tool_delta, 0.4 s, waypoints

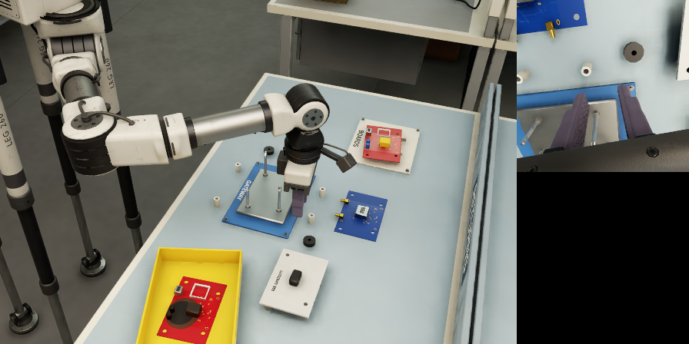R 85 776 848, 0 100 0, -24 0 -97, 34. Base. Camera 837, 0 63 77, 100 -1 0

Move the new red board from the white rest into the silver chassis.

R569363500500500499500 B500500500
